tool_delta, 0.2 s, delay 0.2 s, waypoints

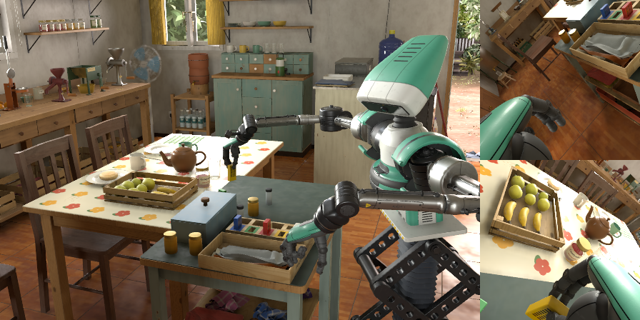R -52 645 2037, -1 100 1, -67 -1 75, 11, tips 15 31 124, 24 58 126, 6 57 126, -10 42 56, -22 42 51. L 144 591 1072, 0 100 1, 80 0 -60, 57, tips 15 -11 124, 24 -83 125, 6 -83 125, -10 -40 66, -22 -39 59. Base. Camera 1594, -1 29 96, 100 2 0

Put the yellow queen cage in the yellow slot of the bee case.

R509430483500500490489t501514496i499494498m501493497r500499500l500500500 L500500500500500501499t500499500i500500500m500500500r500499500l501500499 B500500500
